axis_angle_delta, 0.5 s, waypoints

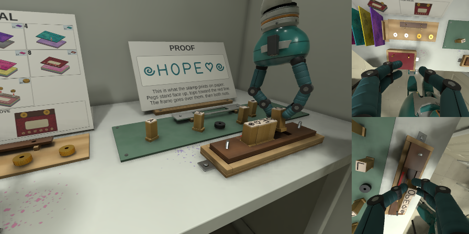R 391 -356 874, -23 0 -97, -90 -38 22, 10, tips 0 -14 145, 12 10 145, -12 16 146. L 436 137 1057, 0 0 -100, 0 -100 0, 34, tips 0 26 145, 12 -25 146, -12 -25 146. Base. Camera 185 -39 990, 84 -39 -38, -42 -91 0

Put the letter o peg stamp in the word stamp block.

right position: 0.2 0.7 -1.1; rotation: 0.41 0.91 -0.02 1.0; gripper: 0.0; thumb: 0.0 0.3 -0.1; index: 0.0 0.0 0.0; middle: 0.0 -0.4 -0.1
left position: 0.0 0.0 0.0; gripper: 3.4; thumb: 0.0 -0.1 0.0; index: 0.0 0.0 0.0; middle: 0.0 0.0 0.0
